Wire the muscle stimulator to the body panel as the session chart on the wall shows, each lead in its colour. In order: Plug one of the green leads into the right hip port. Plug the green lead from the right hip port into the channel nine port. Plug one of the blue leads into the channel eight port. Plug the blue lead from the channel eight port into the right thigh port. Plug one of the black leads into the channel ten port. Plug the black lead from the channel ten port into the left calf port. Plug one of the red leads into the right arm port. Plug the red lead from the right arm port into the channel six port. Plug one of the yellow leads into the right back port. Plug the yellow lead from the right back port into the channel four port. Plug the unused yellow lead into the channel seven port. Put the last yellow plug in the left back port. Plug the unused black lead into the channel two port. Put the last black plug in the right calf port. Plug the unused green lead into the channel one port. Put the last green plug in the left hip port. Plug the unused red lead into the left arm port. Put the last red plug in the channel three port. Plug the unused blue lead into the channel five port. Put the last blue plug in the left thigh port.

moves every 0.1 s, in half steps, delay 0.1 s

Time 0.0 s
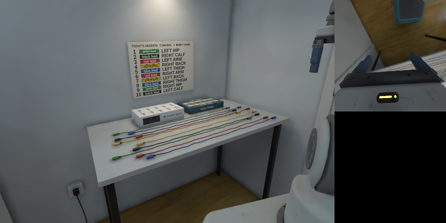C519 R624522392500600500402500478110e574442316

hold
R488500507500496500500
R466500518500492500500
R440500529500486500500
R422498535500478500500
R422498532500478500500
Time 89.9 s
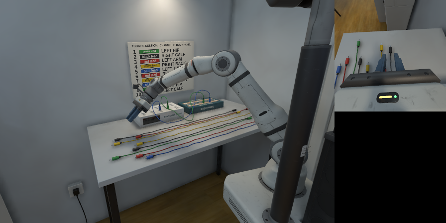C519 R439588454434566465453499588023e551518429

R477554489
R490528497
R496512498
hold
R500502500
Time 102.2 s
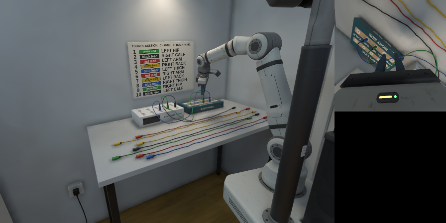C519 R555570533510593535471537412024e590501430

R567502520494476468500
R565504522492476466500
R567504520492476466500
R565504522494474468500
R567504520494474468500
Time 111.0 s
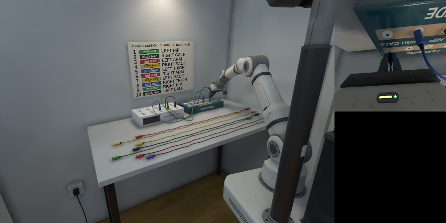C519 R577590590471575560410500456012e602523465

hold
R500516497
R500528497
R500534497
R500534497
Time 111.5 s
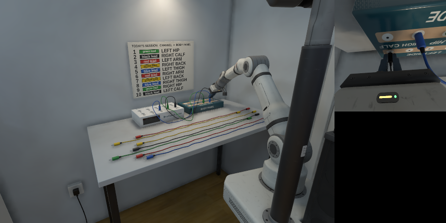C519 R577592590471574561410501456012e602523465

R500534497494500499500
R502524499
R502516499
R502506499
R502502499
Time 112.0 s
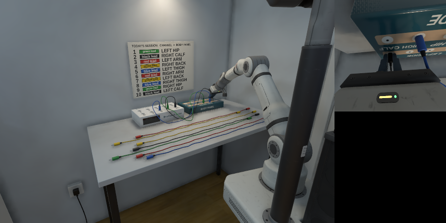C519 R577593590471574560410500456013e602523466

R502496499
hold
hold
hold
R500496497500500500510
hold
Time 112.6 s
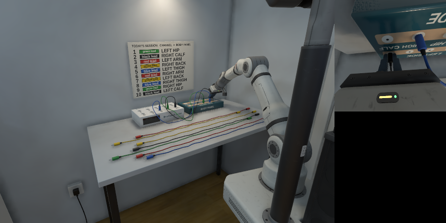C519 R577593590471576559410500456013e602524466

hold
R500500500
hold
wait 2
R508478487
R513454473499500498500
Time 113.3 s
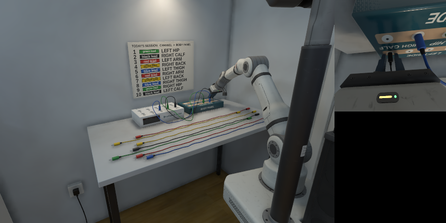C519 R577592589471576559410500456023e602523465

R519426461499494491500
R517420463495488484500
R518428467492482476500
R517446473489478471500
R518464474488476469500
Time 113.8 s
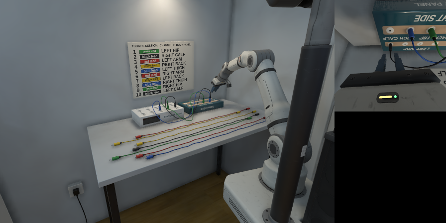C519 R582576581476581554415509448023e603516458

R524474472489476468500
R528482467489478468500
R530490466488478467500
R530496466488476467500
R532500466489476468500
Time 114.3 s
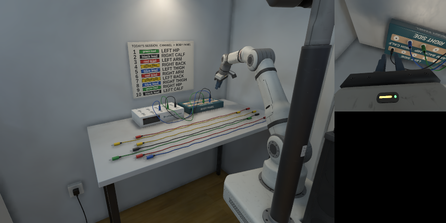C519 R588571574490590542432525431023e602515456

R531506465489476468500
R532510466489476468500
R531512468488476467500
R532512466489478468500
R531514468489478468500
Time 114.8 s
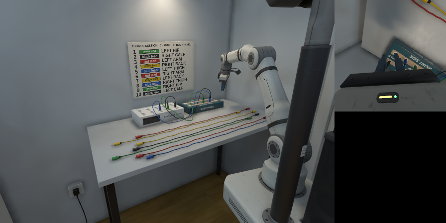C519 R596572566508594533457533416023e601513453

R532514466489478468500
R531514468488476467500
R531512468488476467500
R531514468489478468500
R532516469489478468500
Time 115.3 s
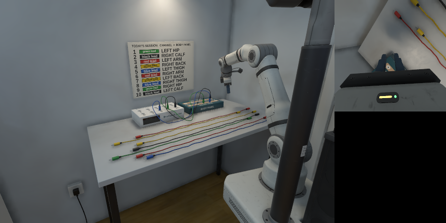C519 R605577557530591528487533406023e600510449

R532516469489476468500
R533518471489476468500
R534520472489478468500
R534522475489478468500
R533526478488478467500
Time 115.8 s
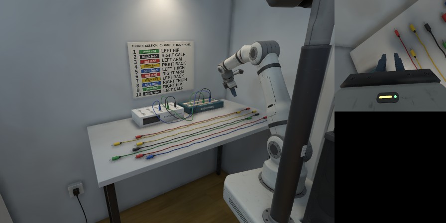C519 R613581550549583528515524404023e599507445

R533526481488476467500
R533528484489476468500
R533532488489476468500
R536540491490478470500
R539546496490480473500
